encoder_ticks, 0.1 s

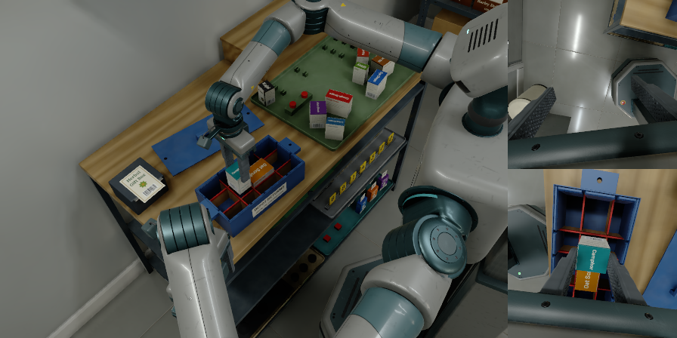R joints 100 6 -99 92 -80 81 14, 560 79 132, -1 0 -100, 94 -34 -1, 50. L joints 118 82 -90 126 -70 109 -127, 391 449 271, 0 0 -100, 9 -100 0, 128. Torso joints 651. Base. Camera 116 669 1087, 34 -51 -79, -88 -47 -8
3189,2118,917,3097,1141,2973,2211,50,3391,2977,1020,3482,1251,3293,599,128,651,0,0,2048

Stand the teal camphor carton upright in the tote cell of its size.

3178,2117,909,3099,1128,2963,2214,48,3391,2977,1020,3483,1251,3293,599,128,651,0,0,2048
